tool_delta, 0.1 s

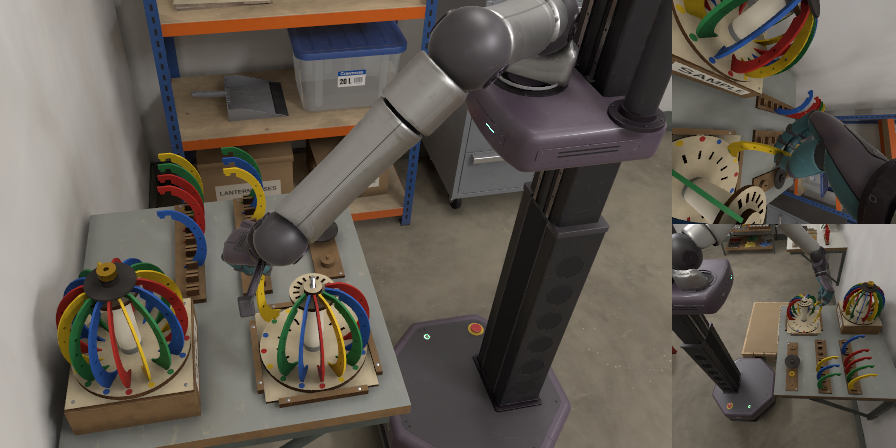R -119 802 763, 27 86 43, -90 7 43, 0, tips 15 38 124, 24 53 125, 6 52 125, -10 38 59, -21 39 55. Base. Camera 991, 1 67 74, 100 -1 0

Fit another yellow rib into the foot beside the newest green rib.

R535472485510500537500t501512495i499496498m500494497r500501500l501500500
